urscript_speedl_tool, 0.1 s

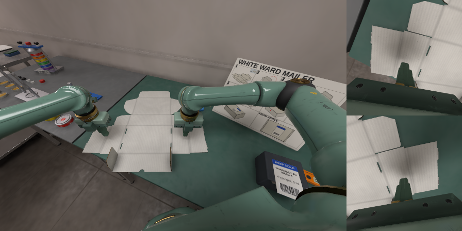R 56 455 298, -3 100 -1, 100 3 0, 0. L -312 450 295, 4 100 0, 100 -4 0, 0. Base. Head -16 48. Camera 503, 0 74 67, 100 0 0

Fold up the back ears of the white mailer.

speedl(in_tool([0.254, 0.078, 0.040, 0.00, 0.00, 0.00]), a=5) # right
rq_move(255) # right
speedl(in_tool([0.256, -0.074, 0.035, 0.00, 0.00, 0.00]), a=5) # left
rq_move(255) # left
set_base([0.000, 0.000, 0.00])
set_head([0.00, 0.00])
